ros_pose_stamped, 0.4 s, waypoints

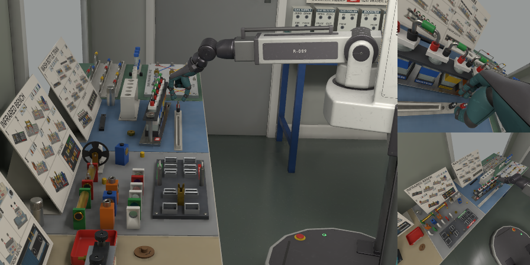R 691 8 81, 0 -1 -100, 97 -23 0, 27, tips 15 26 122, 24 68 123, 7 69 123, -9 31 78, -18 32 70. Base. Camera 61 2127 849, 23 -90 -38, -96 -26 3
pose: {position: {x: 0.6912, y: 0.0084, z: 0.0806}, orientation: {x: 0.784, y: 0.620, z: -0.002, w: 0.003}}
gripper: {position: 0.0271}
thumb: {thumb_x: 0.0148, thumb_y: 0.0264, thumb_z: 0.1219}
index: {index_x: 0.0240, index_y: 0.0683, index_z: 0.1233}
middle: {middle_x: 0.0066, middle_y: 0.0687, middle_z: 0.1230}
ring: {ring_x: -0.0087, ring_y: 0.0312, ring_z: 0.0782}
little: {little_x: -0.0185, little_y: 0.0323, little_z: 0.0699}
base: {forward: 0.0000, left: 0.0000, turn_left: 0.000}

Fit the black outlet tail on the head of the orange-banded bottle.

pose: {position: {x: 0.6922, y: 0.0082, z: 0.0370}, orientation: {x: 0.784, y: 0.620, z: -0.001, w: -0.002}}
gripper: {position: 0.0270}
thumb: {thumb_x: 0.0150, thumb_y: 0.0262, thumb_z: 0.1219}
index: {index_x: 0.0239, index_y: 0.0677, index_z: 0.1230}
ring: {ring_x: -0.0088, ring_y: 0.0312, ring_z: 0.0774}
little: {little_x: -0.0183, little_y: 0.0325, little_z: 0.0702}
base: {forward: -0.0001, left: -0.0001, turn_left: 0.000}
